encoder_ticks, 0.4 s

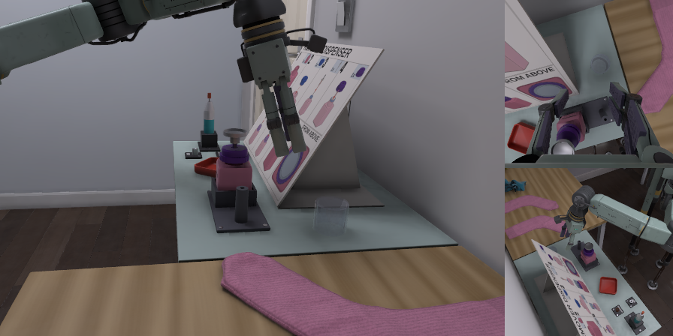R joints -17 107 79 100 83 84 -40, 678 -334 138, 23 -21 -95, -71 -71 -1, 68. Torso joints 584. Camera 233 -787 293, 60 73 -31, 78 -62 4
1852,3265,2946,3187,2996,3008,1588,68,584

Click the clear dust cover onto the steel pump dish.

1891,3236,3008,3221,3176,2867,1456,68,584
